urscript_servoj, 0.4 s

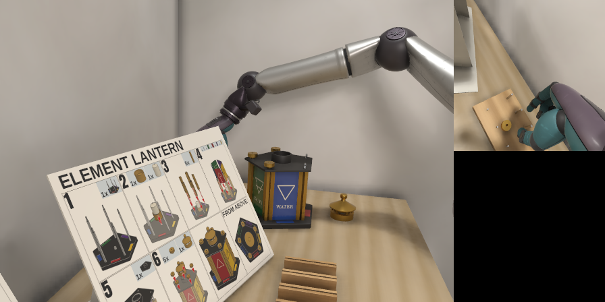R joints 51 67 55 63 -26 43 -45, 691 -196 923, 0 0 -100, 88 47 -1, 19, tips 15 24 124, 14 72 127, 6 43 75, -10 41 66, -22 39 59. Torso joints 684. Base. Camera 432 821 1255, 20 -94 -26, -98 -21 3
servoj([0.8901, 1.1698, 0.9514, 1.0925, -0.4480, 0.7493, -0.7767])
rq_move(204)
set_thumb([0.015, 0.024, 0.124])
set_index([0.014, 0.072, 0.127])
set_middle([0.006, 0.043, 0.075])
set_ring([-0.010, 0.041, 0.066])
set_little([-0.022, 0.039, 0.059])
set_torso([0.684])
set_base([0.000, 0.000, 0.0000])

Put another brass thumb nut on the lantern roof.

servoj([0.8675, 1.3443, 1.0162, 0.9532, -0.4561, 0.8740, -1.0716])
set_thumb([0.015, 0.023, 0.124])
set_index([0.014, 0.073, 0.127])
set_middle([0.006, 0.044, 0.075])
set_little([-0.021, 0.039, 0.059])
